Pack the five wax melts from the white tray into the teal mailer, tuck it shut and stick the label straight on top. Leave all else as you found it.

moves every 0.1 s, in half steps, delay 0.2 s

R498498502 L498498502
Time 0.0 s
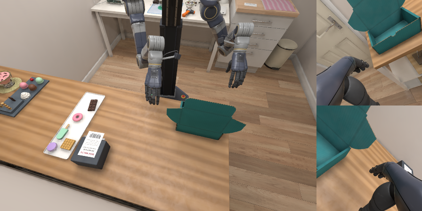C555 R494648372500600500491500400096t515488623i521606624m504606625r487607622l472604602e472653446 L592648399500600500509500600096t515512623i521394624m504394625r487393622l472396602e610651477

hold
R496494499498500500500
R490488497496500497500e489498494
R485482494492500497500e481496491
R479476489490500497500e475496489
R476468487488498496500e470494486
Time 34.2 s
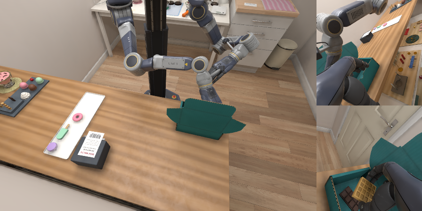C555 R558653346506599491543490410049t515511624i523575625m506575625r490541561l478540555e467619394 L568647396477596486582528551096t515512623i521394624m504394625r487393622l472396602e599648477

hold
hold
R498520500505500503500
R500542500510500508500
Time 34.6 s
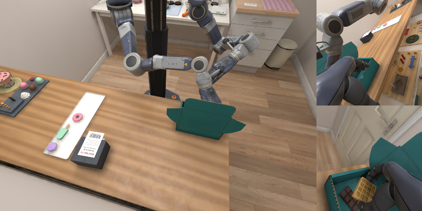C555 R557653346506599491543490410049t515511624i523575625m506575625r490541561l478540555e467619394 L568647396477596486582527551096t515512623i521394624m504394625r487393622l472396602e599648477

R500556500512500507500
R498560500509500504500
R496554501505500503500
R499542502
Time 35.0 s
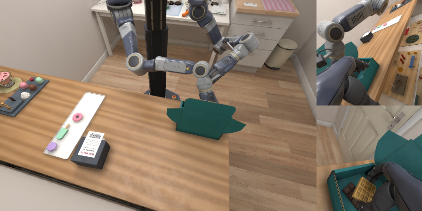C555 R557663346501600499543498410049t515511624i523575625m506575625r490541561l478540555e470621396 L568647396477596486582528551096t515512623i521394624m504394625r487393622l472396602e599648477

R499532502
R497524503e500504502
R497512503
hold
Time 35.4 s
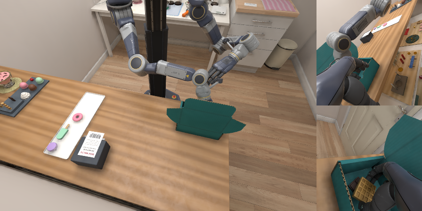C555 R557673346500600500543500410049t515511624i523575625m506575625r490541561l478540555e471624397 L568647396477596486582527551096t515512623i521394624m504394625r487393622l472396602e599648477

hold
R498498500
hold
hold
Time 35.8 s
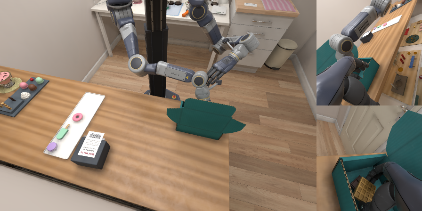C555 R557674346500600500543500410049t515511624i523575625m506575625r490541561l478540555e471624397 L568647396477596486582527551096t515512623i521394624m504394625r487393622l472396602e599648477

R497494503t501504500i500498500
R497490503t500501500i500499500m500499500
R498484500t500499500i500501500m500501500
R498472500t500498500i500502500m500502500
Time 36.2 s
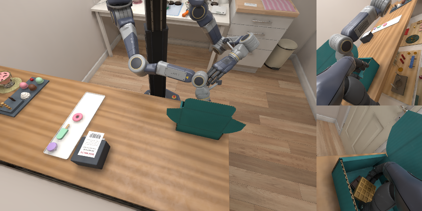C555 R557673346500600500543500410049t515511624i524575625m506575625r490541561l478540555e471624397 L568647396477596486582528551096t515512623i521394624m504394625r487393622l472396602e599648477

R497448503500500498500t500497500i500504500m500504500
R491428506497500497500t500496500i500505500m500505500
R477416516490500494500t500496500i500508500m500509500r500500502l500500502e465488484
R457418525484502492500t500499500l500499503e442498483
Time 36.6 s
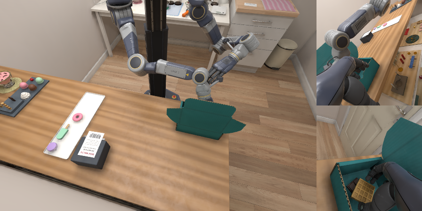C555 R557665346501600499543499410055t515509624i524578626m506578626r490541561l478540555e469621395 L568647396477596486582528551096t515512623i521394624m504394625r487393622l472396602e599648477

R430448534486500493500t500501500r500499503e422520493
R408478537493500496500i500502500r500500502l501499502e410534504
R400492537495500497500r499500502e406538513
R400498537496500499500e408538521
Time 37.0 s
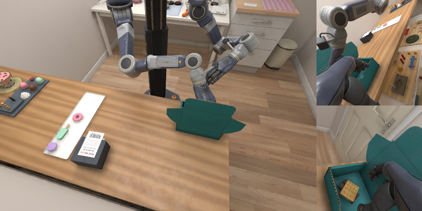C555 R546651351506599489542488410064t515507624i524585626m506586626r491540564l478539558e453625393 L568647396477596486582528551096t515512623i521394624m504394625r487393622l472396602e599648477

R400500537498500499500r500500501l500500501e410536529
R400500537498500499500e410534537
R397500534498502499500e415532546
R396500528e418530551
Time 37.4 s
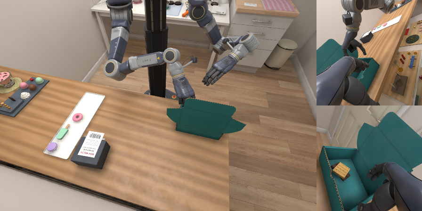C555 R524650358509599486542483411064t515508624i524586626m506586626r490540566l479539559e432633399 L568647396477596486582528551096t515512623i521394624m504394625r487393622l472396602e599648477

R396502520502504500500e423526556
R396504512502508501500e428522559
R394504504502510501500e435516562
R395504499505510503500e441510562
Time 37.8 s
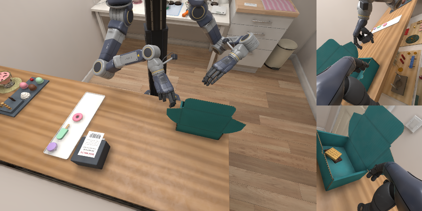C555 R502650363509598484539482410064t515508624i524586626m506586626r490541566l479539560e415639412 L567647396477596486582528551096t515512623i521394624m504394625r487393622l472396602e599648477

R397504499507512502500e447506561
R396504497506512500500e453506561
R396504495504512501500e458504562
R396502497505512503500e464500561
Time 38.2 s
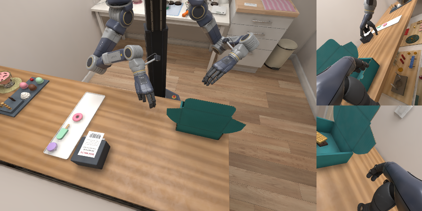C555 R478651362507599487531485406064t515508624i524586626m506586626r490541566l479539560e402641426 L567647396477596486582527551096t515512623i521394624m504394625r487393622l472396602e599648477

R396504497505512503500e469498557
R398504497504512501500e472498554
R398502497504512501500e476496551
R396502495504512501500e479492547
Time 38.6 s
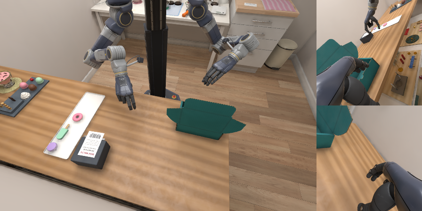C555 R455652361505599489522489403064t515508624i524586626m506586626r490541566l479539560e395641440 L567647396477596486582527551096t515512623i521394624m504394625r487393622l472396602e599648477

R396504495505512503500e482492542
R396504497505512503500e484490535
R396502497504512501500e485488531
R396502497504512501500e486488526
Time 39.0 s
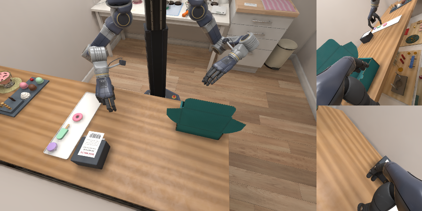C555 R432653359503600493514492401064t515508624i524586626m506586626r490541566l479539560e391640449 L567647396477596486582527551096t515512623i521394624m504394625r487393622l472396602e599648477

R398504497504512501500e484486520
R398504497502512501500e485484516
R398502497503512503500e486482512
R396502497505512503500e487482505
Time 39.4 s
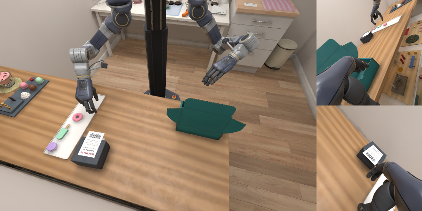C555 R409654358502600496505496400064t515508624i524586626m506586626r490541566l479539560e387637455 L567647396477596486582527551096t515512623i521394624m504394625r487393622l472396602e599648477

R398502497504512501500e485480500
R404502497502512501500e485480498
R421502499502510501500e489482497
R444502499502508501500e493486496
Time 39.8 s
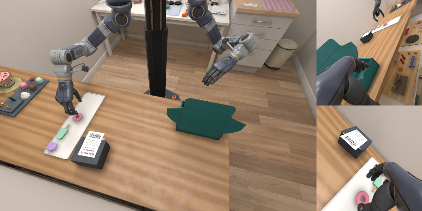C555 R387654357501600499496499400064t515508624i524586626m506586626r490541566l479539560e384632455 L567647396477596486582527551096t515512623i521394624m504394625r487393622l472396602e599648477

R471498499
R492498502
hold
hold
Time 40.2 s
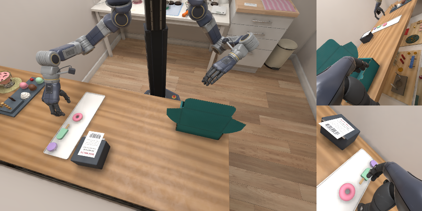C555 R376655356501600500491500400064t515508624i524586626m506586626r490541566l479539560e383630454 L567647396477596486582527551096t515512623i521394624m504394625r487393622l472396602e599648477

hold
hold
R502498501
R505498503
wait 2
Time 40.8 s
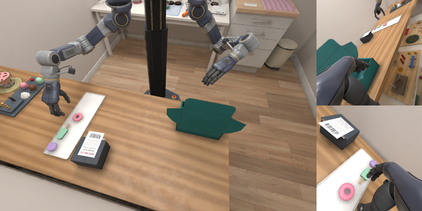C555 R376655356500600500491500400064t515508624i524586626m506586626r490541566l479539560e383631455 L567647396477596486582527551096t515512623i521394624m504394625r487393622l472396602e599648477

R500498502
hold
Ri500501500m500499500
Rt500495501i498506501m499488496
Rt500488500i495513500m499470481
Rt500483499i494516499m499463463
Rt500485498i494513497m500472460
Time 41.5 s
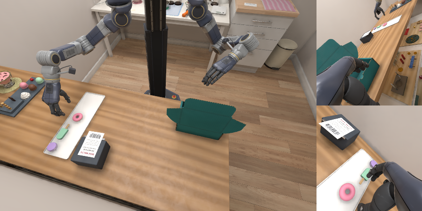C555 R377655356500600500491500400065t515505625i523590626m506579623r490541566l479539560e383631455 L567647396477596486582527551096t515512623i521394624m504394625r487393622l472396602e599648477

Ri498507498m501487472
Ri497503499m501496488
Rm501498493
Ri499500500m500500495
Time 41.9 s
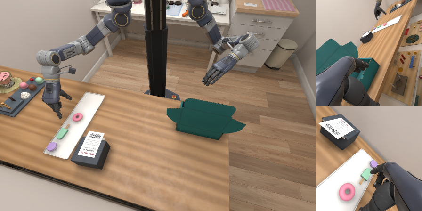C555 R377655356500600500491500400072t515488623i517605624m506544580r490541566l479539560e383631455 L567647396477596486582527551096t515512623i521394624m504394625r487393622l472396602e599648477

hold
Rt500508502i500492502
Rt500512502i500488502
Rt500511501i500488501
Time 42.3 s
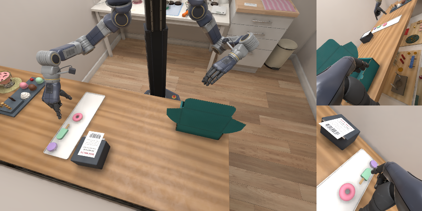C555 R377655356500600500491500400072t515488623i515606624m506544575r490541566l479539560e383631455 L567647396477596486582527551096t515512623i521394624m504394625r487393622l472396602e599648477

Rt500510499i500488495
Rt500509493i500489489
Rt500510489i500494493
Rt500504493i500497493
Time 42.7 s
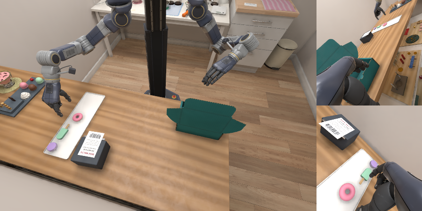C555 R377655356500600500491500400049t515502624i515588623m506544574r490541566l479539560e383631455 L567647396477596486582527551096t515512623i521394624m504394625r487393622l472396602e599648477

Rt500503494
Rt500504499i500496498m500500499l500500499
Rt499501498i499500500m500499500l501500500
R504512501t500500499i500501500m500499500
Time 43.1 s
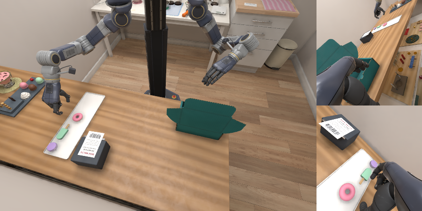C555 R377655356500600500491500400038t515510615i515582614m506544574r490541566l479539560e383631455 L567647396477596486582527551096t515512623i521394624m504394625r487393622l472396602e599648477

R513536501m500500501
R521556501
R525568500m500501500
R520566499e523530509
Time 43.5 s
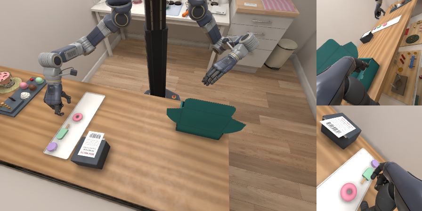C555 R378660356500600500491500400037t515511613i515583614m506543575r490541566l479539560e386635455 L567647396477596486582527551096t515512623i521394624m504394625r487393622l472396602e599648477

R513556501e516522508
R505546503
R500540502
R500528502
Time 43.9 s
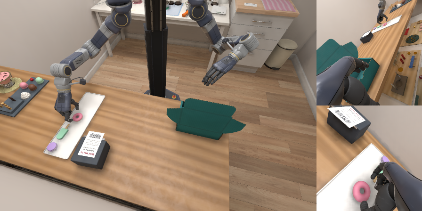C555 R382674356500600500491500400038t515511613i515583614m506544574r490541566l479539560e390641457 L567647396477596486582527551096t515512623i521394624m504394625r487393622l472396602e599648477

hold
hold
R500502502t500503496i500496494
R500506502t501505494i501495494
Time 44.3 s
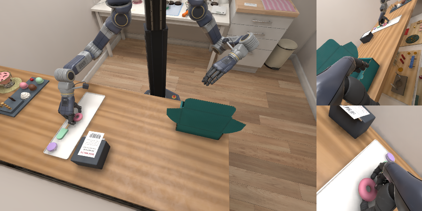C555 R382679356500600500491500400038t515511613i515583614m506544574r490541566l479539560e392642457 L567647396477596486582527551096t515512623i521394624m504394625r487393622l472396602e599648477

Rt501505494i501495494
Rt501502498i500500499
Rt499500502i500498500m500500499l500500499
Rt499501503i500497501m500500497r500500497l500500498
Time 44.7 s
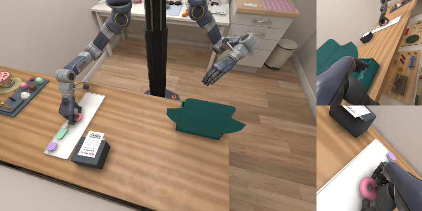C555 R382680356500600500491500400031t516515608i516579608m506544574r490541566l479539560e392642458 L567647396477596486582527551096t515512623i521394624m504394625r487393622l472396602e599648477

Rt499502501i500495498l500500497
R500496502t500503499m500500497
R500486502m500500497r500500497l500500497
R500470502t501503498i500498500m500500497
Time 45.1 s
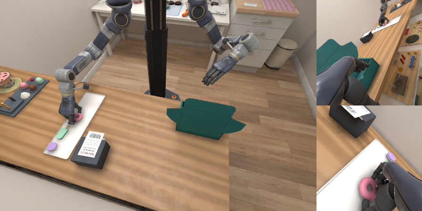C555 R382680356500600500491500400031t515515610i516576607m506544571r490540563l479539557e392642458 L567647396477596486582527551096t515512623i521394624m504394625r487393622l472396602e599648477

R500448502t501504498m500500497r500500497l500501498
R506428500m500500497r499501498e475470492
R528420503498496500500l500501499e475470492
R555426505498494500500e485480491
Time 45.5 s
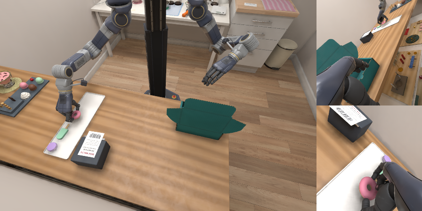C555 R382669356500600500491500400030t516516608i516577608m506544568r490541560l479540554e388638456 L567647396477596486582527551096t515512623i521394624m504394625r487393622l472396602e599648477

R580450507498492499500e498498492
R598476506495488497500e509512494
R607490506495486497500e515518492
R607490508496486499500e516516488
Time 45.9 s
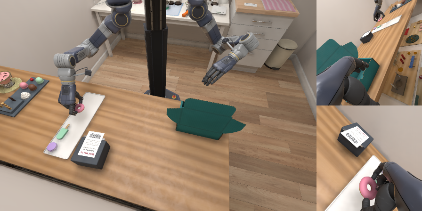C555 R399658357501600497498497400030t516516608i516577608m506544566r490541559l478540554e388638455 L567647396477596486582527551096t515512623i521394624m504394625r487393622l472396602e599648477

R607490508496488499500e514514482
R607490508496488499500e513512476
R607492508496486499500e514510472
R605490509495486497500e516508465
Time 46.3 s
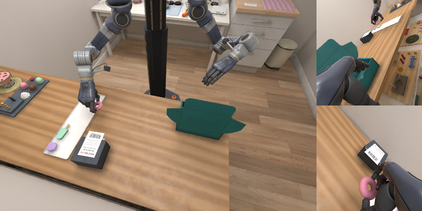C555 R423656358502600494507494400030t516516608i516577608m506544566r490541559l478540554e391641452 L567647396477596486582527551096t515512623i521394624m504394625r487393622l472396602e599648477

R607490508495486497500e517508459
R607490506495488497500e517506452
R605492507496488499500
R605492509496486499500
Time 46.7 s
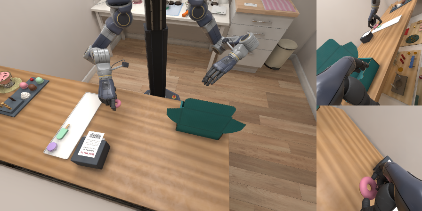C555 R446654360504599491517490402030t516516608i516577608m506544566r490541559l478540554e395643443 L567647396477596486582527551096t515512623i521394624m504394625r487393622l472396602e599648477

R605490509495486497500
R605490509495488497500e531494435
R605490509496488499500
R605490507496486499500
